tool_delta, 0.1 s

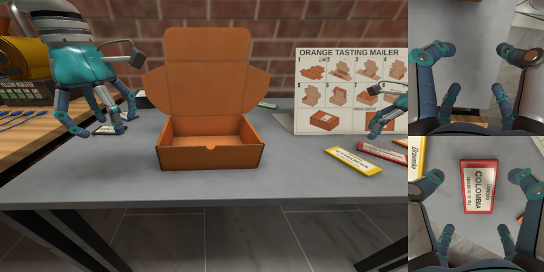R 518 201 310, 0 100 -1, 100 0 -3, 99, tips 0 -56 123, 57 0 123, 0 56 123, -56 0 123. L -188 124 241, 4 100 1, 78 -3 -62, 69, tips 0 42 123, 41 0 123, 0 -41 123, -42 0 123. Base. Head 0 33. Camera 1045, 0 54 84, 100 0 0

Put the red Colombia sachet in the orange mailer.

R496505539500500500501t500500500i500500500m500500500r500500500 L500500500500500500501t500500500i500500500m500499500r499500499 B500500500 E499500
